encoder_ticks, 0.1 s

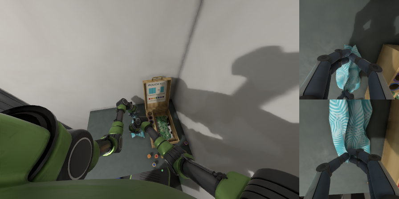R joints -49 18 57 41 -62 102, 368 206 73, 0 0 -100, 37 -93 0, 0, tips 0 -8 145, 12 6 145, -12 6 145. L joints 15 11 68 41 -78 88, 531 273 77, 0 0 -100, 37 -93 0, 0, tips 0 8 144, 12 -5 144, -12 -6 145. Torso joints 820. Base. Camera 104 18 1016, 56 12 -82, 22 -98 0
1490,2256,2702,2510,1346,3204,0,0,-8,145,12,6,145,-12,6,145,2222,2174,2827,2510,1164,3053,0,0,8,144,12,-5,144,-12,-6,145,820,0,0,2048

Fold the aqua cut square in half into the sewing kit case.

1490,2254,2708,2508,1343,3207,0,0,-6,144,12,5,144,-12,4,144,2222,2174,2828,2510,1163,3054,0,0,6,144,12,-4,144,-12,-4,144,820,0,0,2048
